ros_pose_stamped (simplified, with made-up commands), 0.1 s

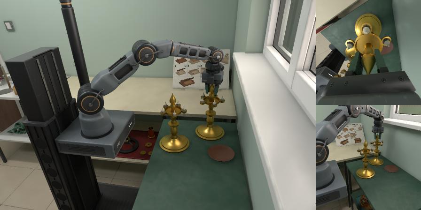R 587 280 262, 0 0 -100, 97 -24 0, 33. Base. Camera 579 -804 757, -22 85 -47, 97 22 -6
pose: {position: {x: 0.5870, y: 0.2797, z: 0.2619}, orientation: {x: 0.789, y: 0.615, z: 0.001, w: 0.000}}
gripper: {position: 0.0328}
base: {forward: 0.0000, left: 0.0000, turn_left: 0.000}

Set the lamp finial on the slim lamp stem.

pose: {position: {x: 0.5870, y: 0.2799, z: 0.2598}, orientation: {x: 0.873, y: 0.487, z: 0.001, w: 0.001}}
gripper: {position: 0.0483}
